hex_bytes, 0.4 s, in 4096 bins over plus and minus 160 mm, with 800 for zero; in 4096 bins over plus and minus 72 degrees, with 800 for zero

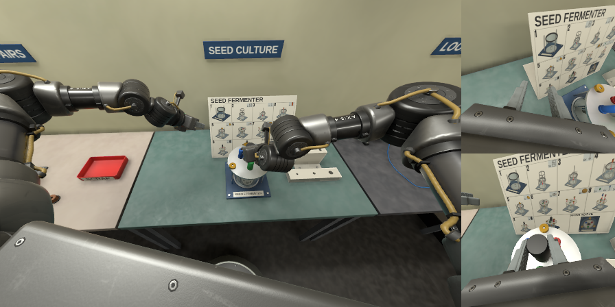R 79 455 415, -21 62 76, 96 0 26, 37. L -149 441 546, 38 71 60, 85 0 -53, 43. Base. Camera 686, 0 76 64, 100 0 0

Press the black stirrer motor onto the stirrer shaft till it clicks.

7FF7FE8077FB7FA8048778008008008008008009D0800800800
